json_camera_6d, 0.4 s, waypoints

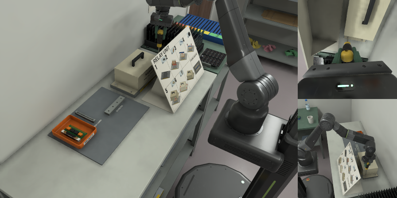R 62 -342 1425, -5 74 67, -97 -21 16, 31. Base. Camera 934, 5 -74 -68
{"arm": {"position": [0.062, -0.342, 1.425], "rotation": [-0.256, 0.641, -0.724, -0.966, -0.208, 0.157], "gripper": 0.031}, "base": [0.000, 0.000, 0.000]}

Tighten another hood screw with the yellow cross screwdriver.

{"arm": {"position": [0.061, -0.340, 1.427], "rotation": [-0.371, 0.609, -0.701, -0.927, -0.284, 0.244], "gripper": 0.022}, "base": [0.000, 0.000, 0.000]}
